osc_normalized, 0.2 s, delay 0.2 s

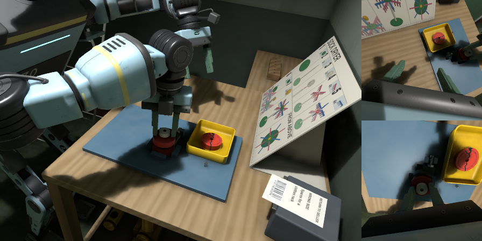R 574 -44 916, 1 -1 -100, 93 37 0, 35. L 575 171 992, 42 -23 -88, -48 -88 0, 83. Camera 774 -502 1317, -27 76 -59, 91 40 10

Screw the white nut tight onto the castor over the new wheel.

[0.000, 0.000, 0.000, -0.014, 0.005, 0.628, 0.36, 0.000, 0.000, 0.000, 0.000, 0.000, 0.000, -0.51]
